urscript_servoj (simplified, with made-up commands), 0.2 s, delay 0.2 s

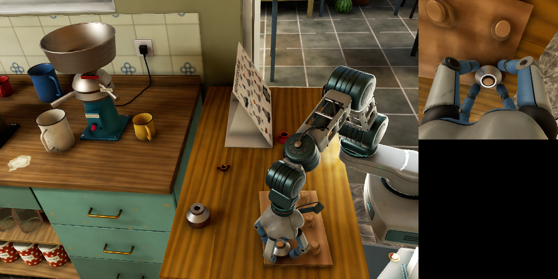R joints 17 -76 29 92 0 59 -9, 438 310 894, 0 0 -100, 39 92 0, 60, tips 0 -39 158, 40 0 158, 0 41 157, -40 0 157. Torso joints 547. Base. Camera 441 922 1769, 21 -75 -63, -97 -22 -7
servoj([0.2988, -1.3197, 0.4992, 1.6110, -0.0011, 1.0327, -0.1491])
rq_move(160)
set_thumb([0.000, -0.039, 0.158])
set_index([0.040, 0.000, 0.158])
set_middle([0.000, 0.041, 0.157])
set_ring([-0.040, 0.000, 0.157])
set_torso([0.547])
set_base([0.000, 0.000, 0.0000])

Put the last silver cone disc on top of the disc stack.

servoj([0.2959, -1.3166, 0.4891, 1.6059, -0.0014, 1.0470, -0.1495])
rq_move(193)
set_thumb([0.000, -0.031, 0.156])
set_index([0.031, 0.000, 0.156])
set_middle([0.000, 0.032, 0.155])
set_ring([-0.031, 0.000, 0.155])
set_base([0.000, 0.000, -0.0003])
